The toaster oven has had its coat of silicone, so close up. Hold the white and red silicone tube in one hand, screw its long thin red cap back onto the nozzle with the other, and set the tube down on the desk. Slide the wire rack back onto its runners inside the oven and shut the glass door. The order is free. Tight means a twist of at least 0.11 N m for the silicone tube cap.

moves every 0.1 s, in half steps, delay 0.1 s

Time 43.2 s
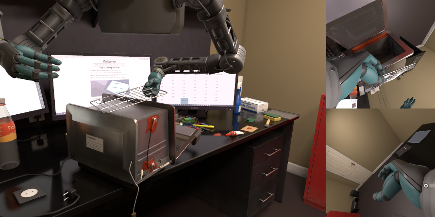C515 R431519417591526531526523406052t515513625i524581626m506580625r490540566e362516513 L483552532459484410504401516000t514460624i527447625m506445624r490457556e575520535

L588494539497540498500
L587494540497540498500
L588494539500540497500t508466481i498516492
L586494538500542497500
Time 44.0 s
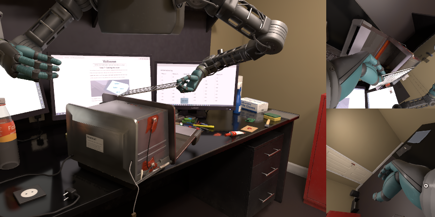C515 R431519417591526531526523406052t515513625i524581626m506580625r490540566e362516513 L519550550414487451508401511000t513459624i526449624m507444624r490457556e601497509

L548540495496540492500t510466481i494508496m497517491
L528558475494538488500
L511570461492536487500i496512494
L498572454494532488500
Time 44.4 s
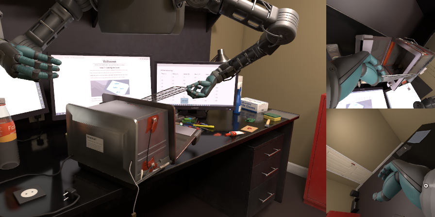C515 R431519417591526531526523406052t515513625i524581626m506580625r490540566e362516513 L529559550402493479504401512000t512459623i524449624m510444624r490457556e605488499

L494568456495526489500t511467481m495518490
L493550468496518492500
L495532479496512495500t513466481i499513494
L499514492500506497500
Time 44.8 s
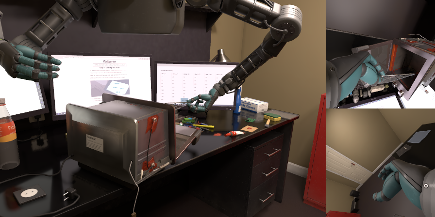C515 R431518417591526531526523406052t515513625i524581626m506580625r490540566e362516513 L528574542400501500499401516000t511459623i521448624m507444624r490457556e605487493

Lt513466481m498517491
hold
hold
Li495512494m495518489
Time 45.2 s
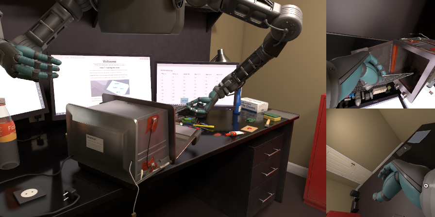C515 R431519417591526531526523406052t515513625i524581626m506580625r490540566e362516513 L528575541400502502498401516000t514459624i526448624m510444624r490457556e605486492

hold
L499498502t512465480
Lm498518490
Li495513494m498517491
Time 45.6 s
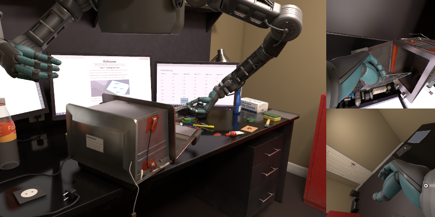C515 R431519417591526531526523406052t515513625i524581626m506580625r490540566e362516513 L528575541400503502498401516000t513459624i525448624m507444623r490457556e605486493

L500500500
Lm500515492
L500500500500500503500i495515493m498517491
L500500500500496503500
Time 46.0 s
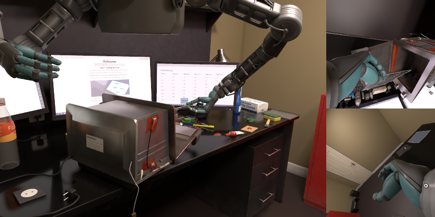C515 R431519417591526531526523406052t515513625i524581626m506580625r490540566e362516513 L528575541400503501498401516000t516459624i525447625m508444624r490457556e605486493

L500500500500492503500
L497500500500486503500m500515492
L496500499499480504500
L496500499499476504500
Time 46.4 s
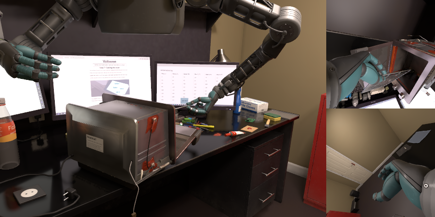C515 R431518417591526531526523406052t515513625i524581626m506580625r490540566e362516513 L528575541400501496498401516000t517460624i528448625m503444624r490457556e604488494

L497500498498474506500m504512494e490530517
L497500498498474506500t507465480i492516492
L495500496499476504500m504513493
L497500500500484503500i491517492m502515491
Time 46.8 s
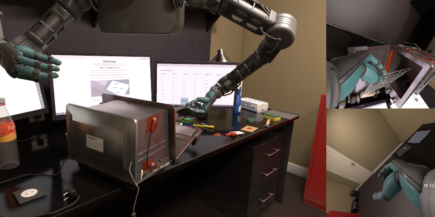C515 R431519417591526531526523406052t515513625i524581626m506580625r490540566e362516513 L527575540403498477498402518000t518460624i528447625m503444624r490457556e602494498

L498502499500490503500
L498500499
L498498499499498502500
hold
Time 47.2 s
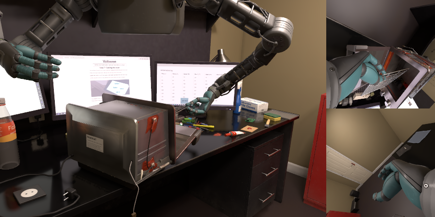C515 R431519417591526531526523406052t515513625i524581626m506580625r490540566e362516513 L527575539405497469498401517000t518459624i525446625m503445623r490457556e601496500

L500500500
Lt506466481i494518491
L497500498497502500500
L495498494494504501500
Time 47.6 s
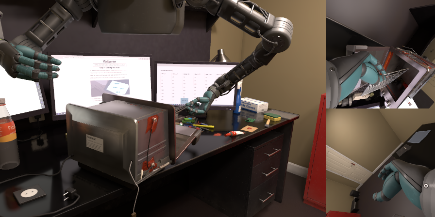C515 R431519417591526531526523406052t515513625i524581626m506580625r490540566e362516513 L527575539405497469497402518000t517460624i526447625m503445623r490457556e601496501

L492496487490506500500
L490496483487506498500
L485498477491504499500
L480498473
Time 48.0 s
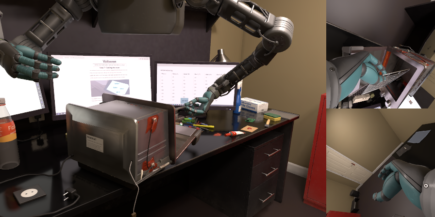C515 R431519417591526531526523406052t515513625i524581626m506580625r490540566e362516513 L525574537404496473497403525000t517460624i527447625m504445623r490457556e602496500

L479500468t505465480i492518490
L477502466500500503500
L475506462502500504500
L473512459503500507500
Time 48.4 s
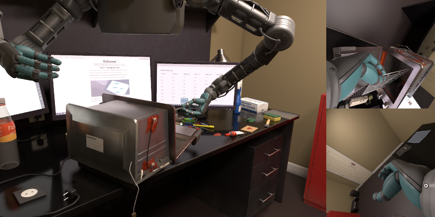C515 R431519417591526531526523406052t515513625i524581626m506580625r490540566e362516513 L521575531404496473497403526000t516459624i525447625m503445623r490457556e602495497

L471518455506500509500
L470520453507500510500i495518491m502515492
L470520453507500510500
L471522455505502511500
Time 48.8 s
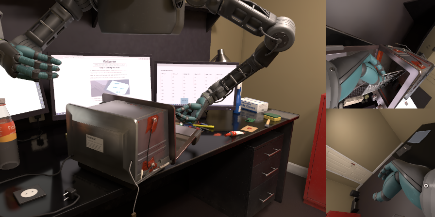C515 R431519417591526531526523406052t515513625i524581626m506580625r490540566e362516513 L515578521404492473502402522000t515460624i524447624m502445623r490457556e601496494

L475526460506500512500t506465481i494518491m504516491
L477528466509500511500
L482530474509500511500e482524484
L486532478507500510500t505465481m500514493
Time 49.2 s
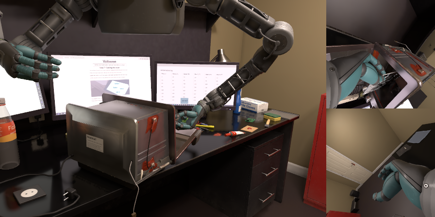C515 R431519417591526531526523406052t515513625i524581626m506580625r490540566e362516513 L509583512405486473510402517000t516460624i524447624m505445623r490457556e598500492

L488532482506500512500
L491532486508500513500
L491532486509500511500
L491532486507500510500
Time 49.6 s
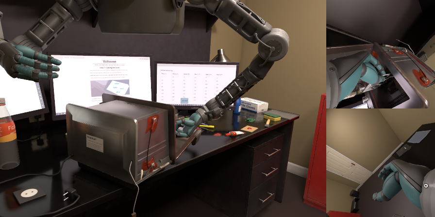C515 R431519417591526531526523406052t515513625i524581626m506580625r490540566e362516513 L507590508406480472518402512000t515460624i524447624m506445624r490457556e594505490

L494528488506500509500
L496524492
L496520495
L498518496502500501500t506465480m499512493
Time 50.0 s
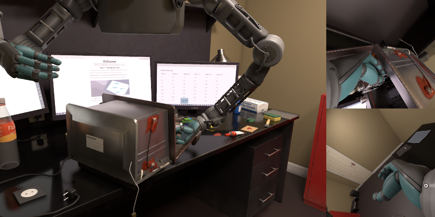C515 R431519417591526531526523406052t515513625i524581626m506580625r490540566e362516513 L505596506408475471523403508000t515460624i524447624m506445623r490457556e590510490

L498512499
L500508500
hold
Lm498511494
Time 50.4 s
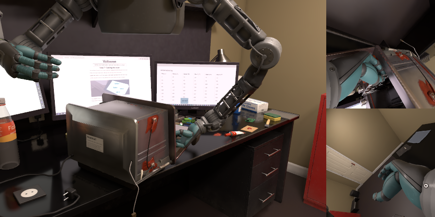C515 R431519417591526531526523406052t515513625i524581626m506580625r490540566e362516513 L505599505408475471524403507000t515459624i524447624m508445623r490457556e589512490

hold
hold
Lt503481492i497509496m499506497
Lt501500500i500501500m500501500
Lt500502500i500498500m500498500
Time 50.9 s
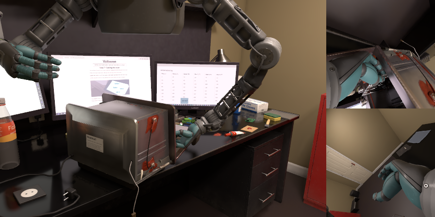C515 R431519417591526531526523406052t515513625i524581626m506580625r490540566e362516513 L505599505408475471524403507000t515460624i523446625m507445623r490457556e589512490

Lt500504500i501497500m501496500
Lt500508500i500492500m500491501r500501502
Lt500508500i500491500m500491501r500502506
Li500492500m499496501r500503507
